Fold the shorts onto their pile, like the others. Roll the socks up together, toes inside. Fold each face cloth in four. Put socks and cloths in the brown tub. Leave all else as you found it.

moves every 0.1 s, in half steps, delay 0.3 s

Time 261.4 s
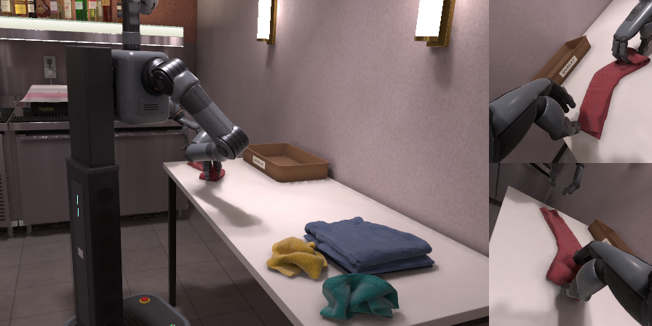C514 R466634718503599512529488595022t517529624i525566625m506568625r486565621e490573606 L440612777509600499401509505028t517475624i526431625m506431624r485431621e332531764

R500498504489500501500t500505500i500496500m500495500
R500500500492500502500i500496500m500495500r500497500
R500500500496500502500t500505498i500497499m500498499r500496500
Rt501512496i499493498m500497498r500495500
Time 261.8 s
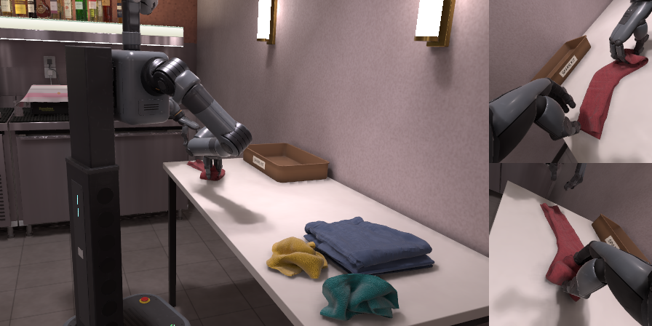C514 R466633719501600502529498596012t517533624i525560625m506562625r486560621e493571611 L440612777509600499401509505028t517475624i526431625m506431624r485431621e332531764

Rt501515495i499491497m500496498
Rt502514496
Rt502513495
hold
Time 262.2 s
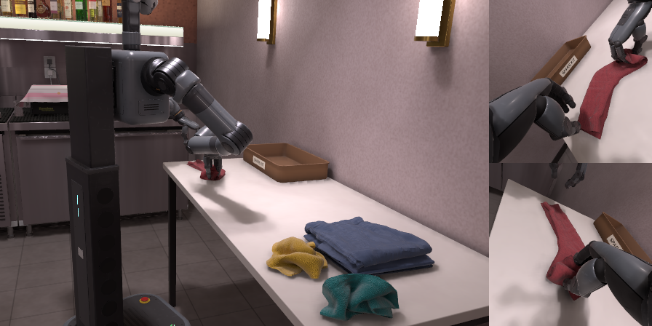C514 R466633719500600500529500596004t517538623i524558624m506559624r487555621e494570613 L440612777509600499401509505028t517475624i526431625m506431624r485431621e332531764

Rt502513495i499491497r500499500
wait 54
R503494505487498505500
R504490509472496507500e525472550
R505488513469496509500e524468562
R505488513469496509500
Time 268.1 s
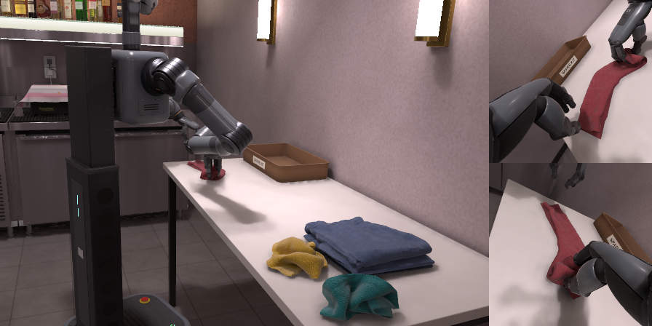C514 R466633719500600500529500596002t517539622i524558625m506558624r487553621e494570613 L440612777509600499401509505028t517475624i526431625m506431624r485431621e332531764

R505488513468496507500m500497499
R502490513468494507500
R502490513468494507500
R503492514468494507500m500497499
